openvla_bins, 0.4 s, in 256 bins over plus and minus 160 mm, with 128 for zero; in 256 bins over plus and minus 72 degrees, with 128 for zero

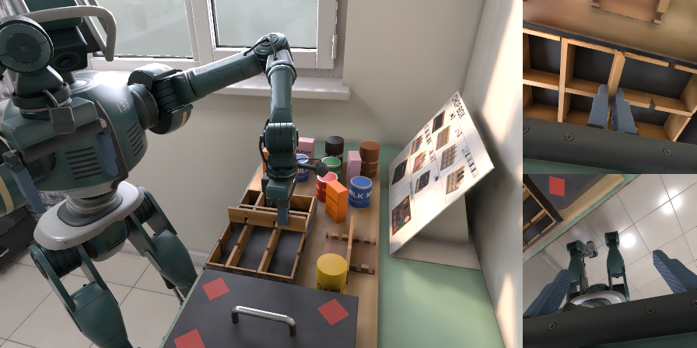R -283 16 560, 5 85 53, -60 45 -66, 110. L 53 103 854, 6 85 53, -28 53 -81, 7. Base. Camera 638, -5 -85 -53

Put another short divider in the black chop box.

128 128 128 128 128 128 255 128 130 127 128 128 128 0 128 128 128
